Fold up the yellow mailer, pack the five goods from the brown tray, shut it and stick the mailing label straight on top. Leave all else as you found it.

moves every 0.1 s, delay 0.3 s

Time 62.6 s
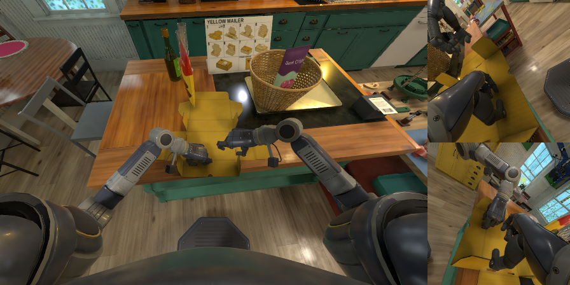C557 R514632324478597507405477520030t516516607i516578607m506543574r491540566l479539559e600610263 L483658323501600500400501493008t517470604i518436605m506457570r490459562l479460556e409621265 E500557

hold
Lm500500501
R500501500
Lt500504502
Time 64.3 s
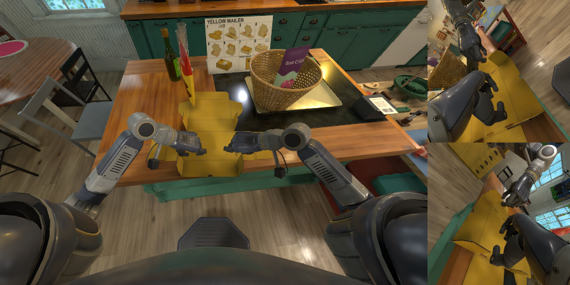C557 R522634324489594532401487506017t517524606i517569607m506543575r490540566l479539559e603609255 L476635323501599516400502496014t517474606i517432608m506457574r491459566l479461559e403617265 E500557

Rt500498502i499504502m500500502r500500501l500500501 L480500500516502499500
R500500499500500500500t500498501l500500501 L488500500510501500500
hold
hold
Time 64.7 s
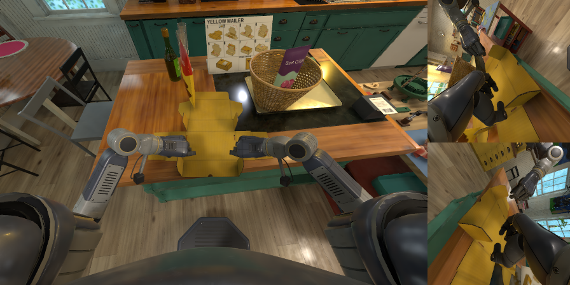C557 R527635325495587550400495498011t517528605i518564606m506543573r490540565l479539559e605608248 L466635325505591542400505502014t517474606i517432608m506457574r491459566l479461559e405622247 E500557

L499500499500500500500
hold
hold
hold
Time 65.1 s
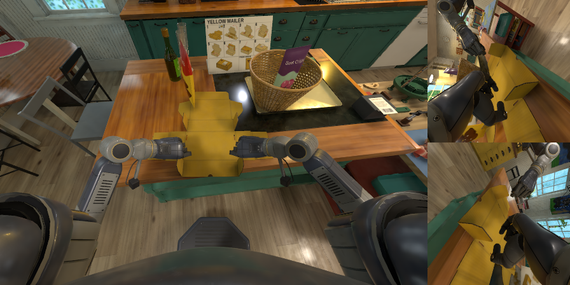C557 R527635325495587550400495498014t517527606i517568608m506543575r490540566l479539560e605608248 L463635325506587550400505503014t517474606i517432608m506457574r491459566l479461559e406622240 E500557

hold
R501508499 L500508499
R502516499 L499515499
R501518499 L498516499
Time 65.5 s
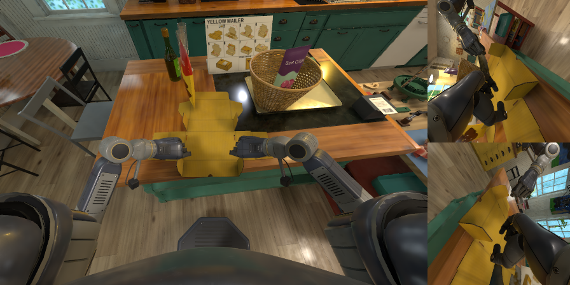C557 R527635325495587550400495498014t517527606i517568608m506543575r490540566l479539560e605608248 L463635325506586550400505503014t517474606i517432608m506457574r491459566l479461559e406622240 E500557

R501516499 L499515499
R500509499 L500509499
hold
hold
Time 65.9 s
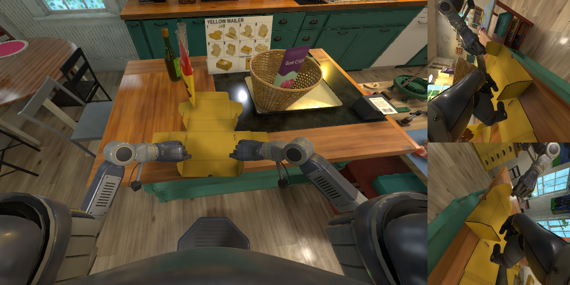C557 R527642325495587550400495498014t517527606i517568608m506543575r490540566l479539560e604610244 L463642325506586550400505503014t517474606i517432608m506457574r491459566l479461559e408623237 E500557

hold
hold
hold
R500499499 L500499498
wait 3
Rt501505500i501495500 Lt500495500i500505500
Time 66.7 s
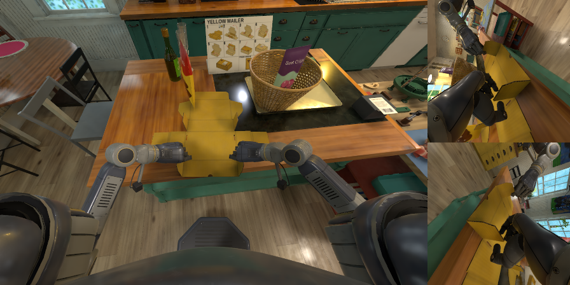C557 R527643325495587550400495498014t517527606i517568608m506543575r490540566l479539560e604610244 L463643325506586550400505503014t517474606i517432608m506457574r491459566l479461559e408623236 E500557

hold
Rt500504500i500495500 Li500505500
Rt500502500i501495500 Li501505500
Ri501495500 Li501505500
Rt500501500i501495500 Lt501499500i501505500
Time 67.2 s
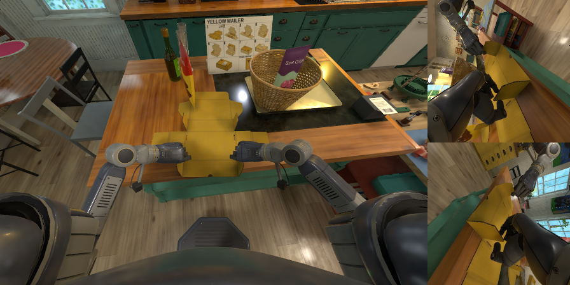C557 R527643325495587550400495498008t518530606i518564608m506543575r490540566l479539560e604610244 L463642325506587550400505503008t517470606i518436608m506457574r491459566l479461559e408623236 E500557

Rt500503500i500495500 Lt500497500i500505500
Rt500504500i500495500 Lt500496500i500505500
Rt500504500i500495500 Lt500496500i501505500
Rt500503500i501495500 Lt500497500i501505499
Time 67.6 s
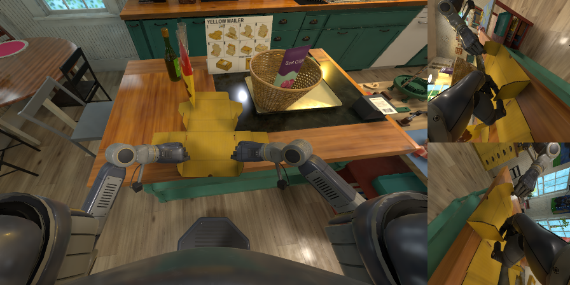C557 R527643325495587550400495498003t518533607i519557608m506543575r490540566l479539560e604610244 L463642325506587550400505503003t518467606i519442608m506457574r491459566l479461559e408623236 E500557

Rt500503500 Lt500497500
Rt500503500i500499500 Lt500497500
Rt501505497i501494496m500500499r500500499l500500499 Lt500498498i500503498r499500499
Rt501511492i502488491m500500497r500500497l500500497 Lt501492494i501509494m500500498r499500497l500500498
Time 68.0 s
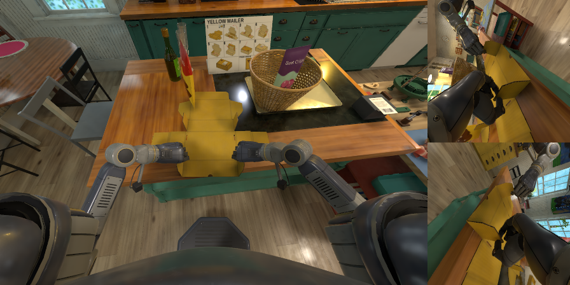C557 R527643325495587550400495498000t518536607i519552609m506543575r490540566l479539560e604610244 L463642325506587550400505503000t517463607i519448608m506457574r491459566l479461559e408623236 E500557

Rt502515489i504484487l501500497 Lt502486490i503515489m500500497
Rm500500497r500500497 Lt502485490i502515489m500500497r500500497l501500497
R499500501499500500500t502516490i504483488m500500497r500500497l501501497 L500500502498500500500t502483490i501516488m500500497r500500497
R496500505496500500500i504483488m500500497 L501501507494500500500i502516489m500500497l501499498
R495501510492500499500m500500497r500500497 L502502512491500501500i503516489m500500497r500500497l501499498
